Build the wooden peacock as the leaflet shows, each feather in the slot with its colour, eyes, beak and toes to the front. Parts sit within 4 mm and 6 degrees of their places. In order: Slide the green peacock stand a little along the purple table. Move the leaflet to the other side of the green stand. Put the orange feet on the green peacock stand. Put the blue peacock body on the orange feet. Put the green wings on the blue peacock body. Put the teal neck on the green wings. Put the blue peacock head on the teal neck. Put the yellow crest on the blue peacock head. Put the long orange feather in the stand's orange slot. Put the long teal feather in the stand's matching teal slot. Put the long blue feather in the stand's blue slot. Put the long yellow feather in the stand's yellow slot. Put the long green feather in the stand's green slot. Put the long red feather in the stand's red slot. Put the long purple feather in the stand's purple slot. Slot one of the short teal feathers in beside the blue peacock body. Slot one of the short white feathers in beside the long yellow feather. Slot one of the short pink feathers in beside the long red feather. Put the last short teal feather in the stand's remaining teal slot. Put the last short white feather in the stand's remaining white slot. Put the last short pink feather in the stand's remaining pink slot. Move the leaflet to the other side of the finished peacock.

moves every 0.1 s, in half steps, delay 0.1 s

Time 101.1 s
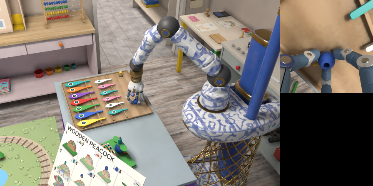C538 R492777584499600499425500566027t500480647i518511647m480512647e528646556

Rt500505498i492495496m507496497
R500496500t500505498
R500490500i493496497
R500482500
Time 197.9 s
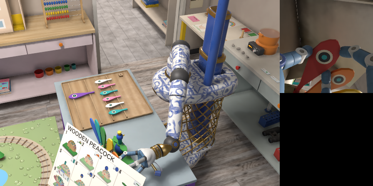C538 R481754448416501446479407530049t500466647i528517646m473515646e545709549

R490506514
R492506512
R492504512
R496502508
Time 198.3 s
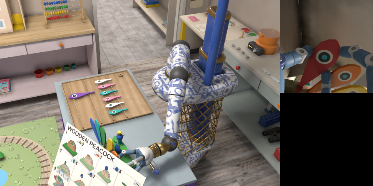C538 R479755451416501446479407530049t500466647i528517646m473515646e544707549

hold
R500500500
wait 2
Rt500505499i498496500m501498500
Rt500501500i500499500m500499500
Rt500499500i501500500m499500500
Rt500499500i501501500m498501500
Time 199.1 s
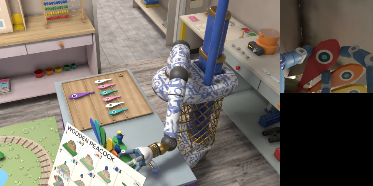C538 R479756451416501446479407530052t500464647i529517647m472516646e544707549

Rt500498500i502501500m497501500
Rt500498500i503501500m497502500
Rt500498500m497502500
Rm497502500
Rm497502500
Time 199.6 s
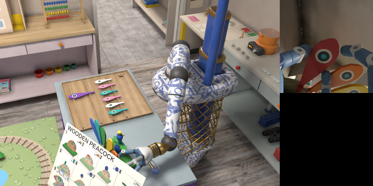C538 R479756451416501446479407530057t500461647i531518647m470516646e544707549

Rm497502500
R502500502
R506500506
R512498512498500498500m498502501
R522494522494500494500
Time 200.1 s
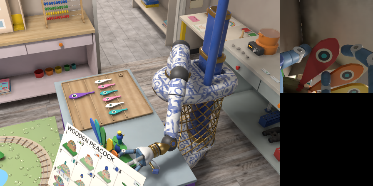C538 R480756452416501446479407531058t500461647i532518647m468517646e545705550

R532490538488498490500m498503501
R539488556480496486500t500501499m500501500
R541486571472496478500
R537486584466496470500i501500500
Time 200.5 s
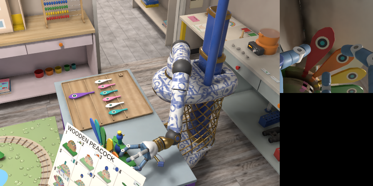C538 R488754462417502444470414540059t500462647i532518647m467519647e548691553

R525488596466496460500
R509492606467498448500
R491496614469500438500
R471502616473502432500
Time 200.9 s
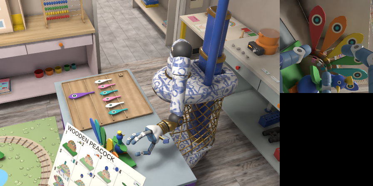C538 R492752483422515439443441558059t500462647i532518647m467519646e543670564

R453506615477504428500
R437510613479508428500
R425514607483514430500
R417516601487518432500
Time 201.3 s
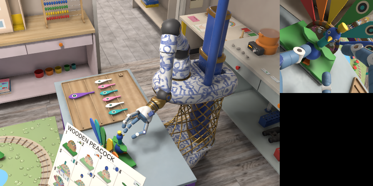C538 R481754508435542437427488567059t500462647i532518647m467519646e528654585

R413514597491520436500
R409514593495524440500
R407514589497528444500
R405514587499530446500
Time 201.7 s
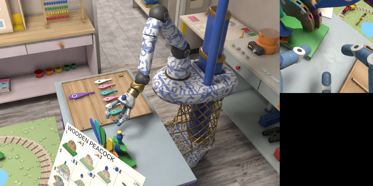C538 R463758528450565443443524578059t500462647i532518647m467519646e514650605

R403514589503534446500
R403512591505540448500
R407512589509544452500
R407514591511548454500e470528490
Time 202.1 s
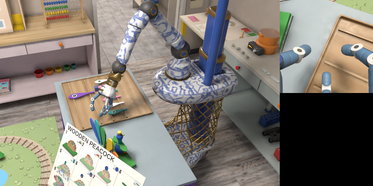C538 R444761545463581454474538589059t500462647i532518647m467519646e506652615

R409514593513552456500e464538480
R411514597517556458500e458548473
R417514597520556462500
R423516597522554466500
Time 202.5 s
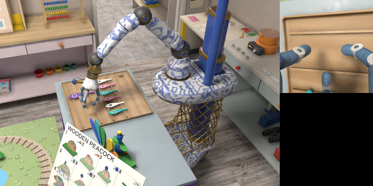C538 R424765566480594473523531592059t500462647i532518647m467519646e498660612

R431518593522548472500
R439518583520538478500
R453514567518526484500
R469510546512514492500
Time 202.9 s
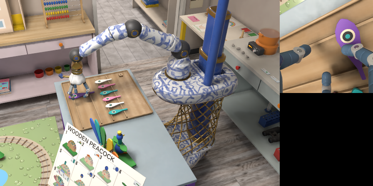C538 R408769589498600495561506579059t500462647i532518647m467519646e483681609

R484504524506504496500
R494500510
R498500502502500500500
hold
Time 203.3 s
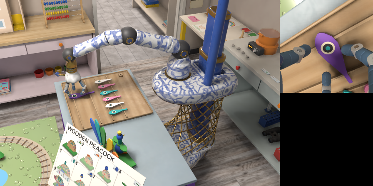C538 R405770594501600499564500577059t500462647i532518647m467519646e481686610

hold
R500508500t500498500i502501500m499501500
R500516500
R500524500
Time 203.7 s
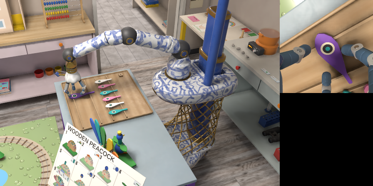C538 R405771594500600500564500577061t500461647i533519647m467519646e481686610

R502530500m499500500
R500526498
R500516498
hold
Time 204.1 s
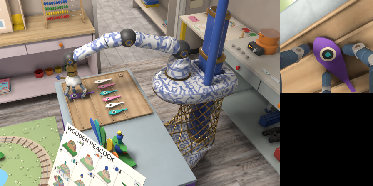C538 R405777594501600500564500577063t500460646i534519647m466520646e480689609

hold
hold
Rt500505500i495498500m504498500
hold
Rt500505500i495498500m504498500
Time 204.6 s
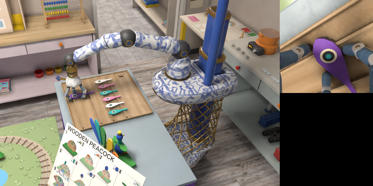C538 R405777594500600499564500577059t500463647i532518647m468519646e480689609

Rt500505500i496497500m504498500
Rt500500501i500499500m504498500
Rt500501500i499499500m501500500
Rt500504499i494496498m504498499
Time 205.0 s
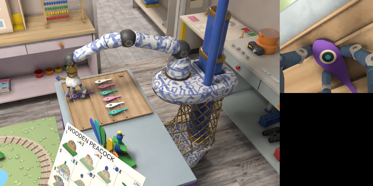C538 R405777594500600499564500577053t500465647i530518647m471517647e480689609

Rt500507498i491495497m505497498
R500498500m506497498
R500492500t500506498i491494497
R500486500i492494498m506498499
R500480502
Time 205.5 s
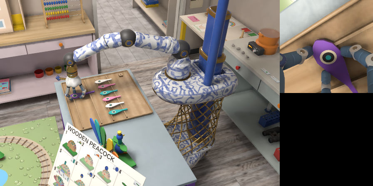C538 R405776594500600499564500577050t500468646i529518647m472515646e481688609

R500474500m506499499
R500468500
R500470500
R500476500
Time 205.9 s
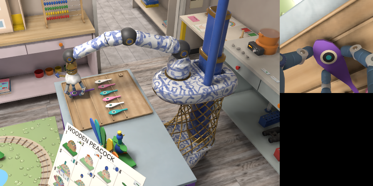C538 R405770594500600499564500577049t500468646i530518647m473515646e481685610

R500484500
hold
hold
Ri492493497m505501499
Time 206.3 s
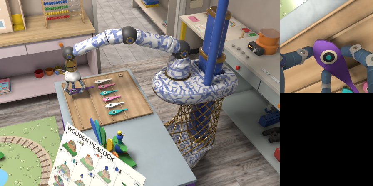C538 R405768594500600499564500577049t500468646i530518647m473515646e482685610

hold
R502498498498494502500
R504494494496484504500
R506488488494468510500
